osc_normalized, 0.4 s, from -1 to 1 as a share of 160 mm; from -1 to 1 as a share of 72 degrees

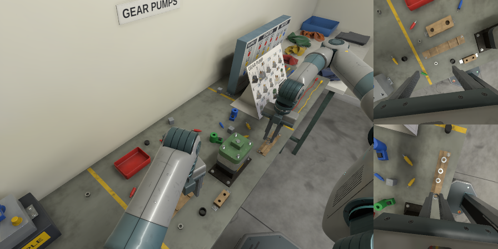R 395 -228 88, 0 0 -100, -100 -9 0, 20. L 464 297 171, 0 0 -100, -26 -96 0, 108. Base. Camera 271 525 777, 45 -57 -69, -76 -65 4

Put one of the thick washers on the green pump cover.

[0.145, 0.326, 0.457, 0.000, 0.000, 0.000, 1.00, 0.000, 0.000, 0.000, 0.000, 0.000, 0.000, -0.69, 0.000, 0.000, 0.000]
